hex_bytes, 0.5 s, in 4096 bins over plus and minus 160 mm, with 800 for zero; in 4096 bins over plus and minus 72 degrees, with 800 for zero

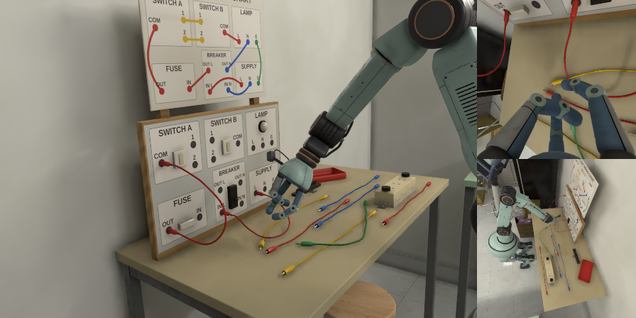R 64 340 909, -61 78 -12, 69 61 39, 26, tips 0 28 102, 15 9 147, -15 9 147. Base. Camera 425, -1 21 98, 100 6 0

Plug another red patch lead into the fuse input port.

6619CE88F8DC62070ED19800800800800800800800800800800800800
